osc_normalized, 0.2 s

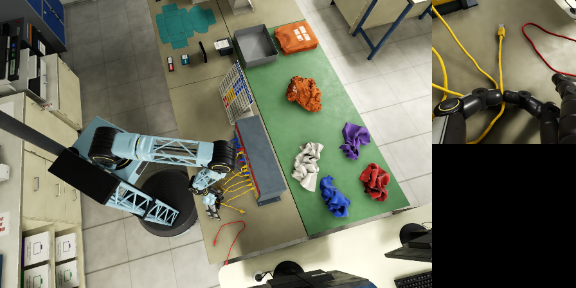R 141 -488 23, -3 -58 -82, -99 -11 11, 0, tips 0 -14 158, 30 95 176, 0 7 160, -30 95 176. Camera -26 -639 1659, 30 22 -93, 48 -88 -5

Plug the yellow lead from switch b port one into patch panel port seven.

[0.000, 0.000, 0.000, 0.000, 0.000, 0.000, 1.00, 0.000, -0.086, 0.031, 0.000, 0.131, -0.071, 0.000, 0.137, 0.062, 0.000, 0.052, -0.032]
